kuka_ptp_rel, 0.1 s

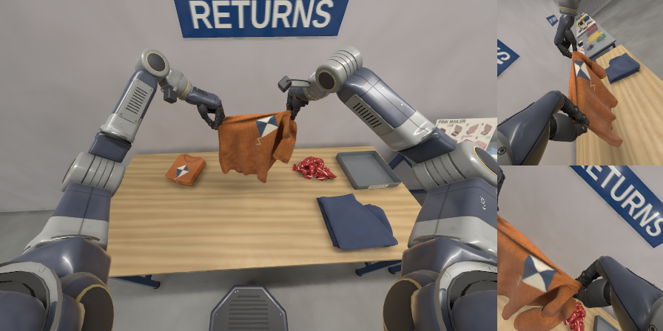R joints 36 89 -66 83 61 -76 34, 628 -151 1361, 13 2 -99, 98 17 13, 0, tips 14 39 125, 25 49 125, 6 49 125, -10 43 56, -22 42 51. L joints 25 80 -48 56 88 -89 -45, 612 118 1332, 2 -8 -100, -31 95 -9, 0, tips 13 -39 125, 24 -47 125, 6 -52 126, -10 -43 56, -22 -42 51. Torso joints 825. Base. Head 0 49. Camera 114 0 1683, 66 0 -75, 0 -100 0

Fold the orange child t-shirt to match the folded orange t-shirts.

R: PTP_REL {A1 -0.18, A2 0.08, A3 0.05, A4 -0.40, A5 0.04, A6 0.07, A7 -0.21}
L: PTP_REL {A1 0.12, A2 -0.05, A3 -0.25, A4 0.19, A5 0.09, A6 0.33, A7 0.31}
